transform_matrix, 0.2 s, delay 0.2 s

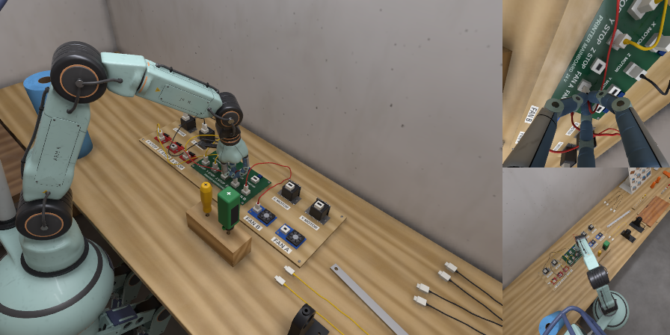R 441 -195 930, 12 -2 -99, 99 4 12, 0, tips 0 -6 147, 9 6 147, -6 4 147. Base. Camera -101 -732 1679, 55 48 -69, 68 -73 4
matrix: -0.036 0.992 0.122 0.441 0.999 0.038 -0.016 -0.195 -0.020 0.122 -0.992 0.930; gripper: 0.000; thumb: 0.000 -0.006 0.147; index: 0.009 0.006 0.147; middle: -0.006 0.004 0.147
base: 0.000 0.000 0.000

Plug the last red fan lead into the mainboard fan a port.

matrix: -0.036 0.992 0.122 0.439 0.999 0.038 -0.015 -0.195 -0.020 0.121 -0.992 0.920; thumb: 0.000 0.005 0.142; index: -0.004 -0.002 0.139; middle: 0.007 -0.004 0.139
